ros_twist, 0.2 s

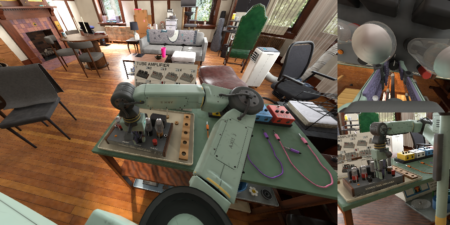R 473 252 83, 3 1 -100, 30 -95 0, 22. Base. Camera 234 27 536, 69 23 -69, 32 -95 0

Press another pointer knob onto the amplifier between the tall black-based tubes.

twist: {linear: {x: -0.003, y: 0.016, z: 0.000}, angular: {x: 0.00, y: 0.00, z: 0.00}}
gripper: {position: 0.010}
cmd_vel: {linear: {x: 0.000, y: 0.000}, angular: {z: 0.00}}
